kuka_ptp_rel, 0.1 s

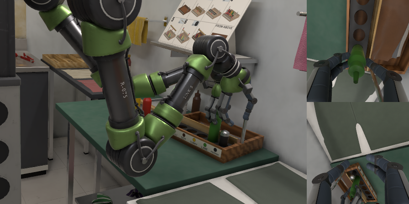R joints -4 10 135 -15 -92 -169, 532 -226 226, 24 -5 -97, -94 24 -24, 39, tips 0 -28 145, 12 27 146, -12 27 146. L joints -27 35 82 -23 -84 -148, 657 -20 136, -2 1 -100, 99 17 -1, 32, tips 0 24 145, 12 -26 146, -12 -24 146. Torso joints 608. Base. Camera -210 -881 532, 53 80 -28, 84 -53 10

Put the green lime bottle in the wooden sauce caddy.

R: GRIP(39.0)
L: PTP_REL {A1 0.00, A2 -0.12, A3 -0.22, A4 -0.02, A5 0.32, A6 0.13}
L: GRIP(16.7)
